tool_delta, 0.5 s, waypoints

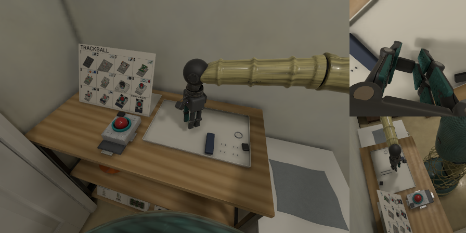R 73 500 482, 1 100 1, -38 0 93, 33. Base. Camera 1373, 0 70 71, 100 0 0

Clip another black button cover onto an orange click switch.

R680526487499500431492 B500500500
